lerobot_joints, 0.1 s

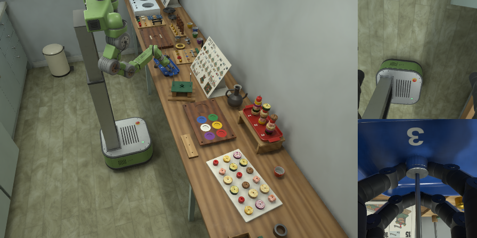R joints -40 -41 79 58 4 -78 -33, 477 38 883, 56 9 -82, -14 99 1, 16, tips 18 -16 146, 18 16 146, -18 4 142, -18 -6 142. L joints 89 28 63 14 132 132 -131, 95 750 1008, 0 0 -100, 100 10 0, 126, tips 18 74 147, 18 -74 147, -18 -74 147, -18 74 147. Torso joints 744. Base. Camera 4 -1731 2141, 20 67 -71, 96 -29 0
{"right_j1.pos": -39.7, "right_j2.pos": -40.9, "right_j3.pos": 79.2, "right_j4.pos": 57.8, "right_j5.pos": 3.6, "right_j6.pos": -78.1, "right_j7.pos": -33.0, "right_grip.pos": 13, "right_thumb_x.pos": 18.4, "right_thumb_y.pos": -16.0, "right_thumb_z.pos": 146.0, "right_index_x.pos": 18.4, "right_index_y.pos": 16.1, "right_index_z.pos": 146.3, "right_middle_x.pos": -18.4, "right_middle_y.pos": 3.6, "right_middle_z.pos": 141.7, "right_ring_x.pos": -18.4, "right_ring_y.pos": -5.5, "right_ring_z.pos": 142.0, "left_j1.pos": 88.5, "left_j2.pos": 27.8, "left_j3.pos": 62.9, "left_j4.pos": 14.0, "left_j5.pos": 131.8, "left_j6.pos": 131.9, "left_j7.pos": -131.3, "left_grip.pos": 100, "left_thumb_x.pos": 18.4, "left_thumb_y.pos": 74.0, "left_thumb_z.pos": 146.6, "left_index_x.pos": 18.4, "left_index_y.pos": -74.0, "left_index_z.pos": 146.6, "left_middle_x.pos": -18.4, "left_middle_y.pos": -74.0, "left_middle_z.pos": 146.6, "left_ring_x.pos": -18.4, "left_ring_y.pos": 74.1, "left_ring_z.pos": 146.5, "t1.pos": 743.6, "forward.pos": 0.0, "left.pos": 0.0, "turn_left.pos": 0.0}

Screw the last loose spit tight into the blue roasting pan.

{"right_j1.pos": -42.9, "right_j2.pos": -37.7, "right_j3.pos": 79.4, "right_j4.pos": 54.2, "right_j5.pos": -0.4, "right_j6.pos": -84.2, "right_j7.pos": -17.6, "right_grip.pos": 1, "right_thumb_x.pos": 18.5, "right_thumb_y.pos": 19.5, "right_thumb_z.pos": 123.5, "right_index_x.pos": 18.4, "right_index_y.pos": -32.4, "right_index_z.pos": 110.8, "right_middle_x.pos": -18.4, "right_middle_y.pos": -31.1, "right_middle_z.pos": 113.5, "right_ring_x.pos": -18.4, "right_ring_y.pos": 29.6, "right_ring_z.pos": 114.8, "left_j1.pos": 88.6, "left_j2.pos": 27.8, "left_j3.pos": 62.8, "left_j4.pos": 14.0, "left_j5.pos": 131.8, "left_j6.pos": 131.9, "left_j7.pos": -131.3, "left_grip.pos": 100, "left_thumb_x.pos": 18.4, "left_thumb_y.pos": 74.0, "left_thumb_z.pos": 146.6, "left_index_x.pos": 18.4, "left_index_y.pos": -74.1, "left_index_z.pos": 146.5, "left_middle_x.pos": -18.4, "left_middle_y.pos": -74.1, "left_middle_z.pos": 146.5, "left_ring_x.pos": -18.4, "left_ring_y.pos": 74.1, "left_ring_z.pos": 146.5, "t1.pos": 743.7, "forward.pos": 0.1, "left.pos": 0.1, "turn_left.pos": 0.0}
